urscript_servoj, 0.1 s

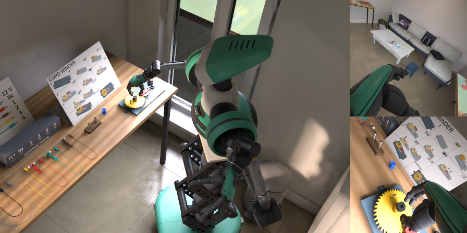R joints -46 43 34 110 47 -42 10, 303 -519 79, 1 -1 -100, 96 -27 1, 28, tips 15 25 124, 23 68 125, 6 68 125, -10 40 63, -22 39 58. L joints -27 54 102 144 66 -115 107, 221 502 569, 85 -1 -53, 8 -98 15, 96, tips 15 12 123, 21 -106 124, 4 -106 125, -13 -107 122, -28 -104 102. Torso joints 341. Base. Camera 497 1119 1613, -18 -67 -72, -98 18 8
servoj([-0.8054, 0.7438, 0.5878, 1.9213, 0.8144, -0.7371, 0.1715]) # right
rq_move(180) # right
set_thumb([0.015, 0.025, 0.124]) # right
set_index([0.023, 0.068, 0.125]) # right
set_middle([0.006, 0.068, 0.125]) # right
set_ring([-0.010, 0.040, 0.063]) # right
set_little([-0.022, 0.039, 0.058]) # right
servoj([-0.4690, 0.9362, 1.7859, 2.5123, 1.1544, -2.0022, 1.8751]) # left
rq_move(0) # left
set_thumb([0.015, 0.012, 0.123]) # left
set_index([0.021, -0.106, 0.124]) # left
set_middle([0.004, -0.106, 0.125]) # left
set_ring([-0.013, -0.107, 0.122]) # left
set_little([-0.028, -0.104, 0.102]) # left
set_torso([0.341])
set_base([0.000, 0.000, 0.0000])

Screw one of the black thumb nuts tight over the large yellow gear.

servoj([-0.9149, 0.9203, 0.6137, 1.7887, 1.3931, -0.6283, -0.4876]) # right
set_ring([-0.010, 0.039, 0.065]) # right
set_little([-0.021, 0.039, 0.059]) # right
servoj([-0.4692, 0.9403, 1.7872, 2.5095, 1.1547, -2.0042, 1.8759]) # left
set_torso([0.340])
set_base([0.000, 0.000, -0.0004])
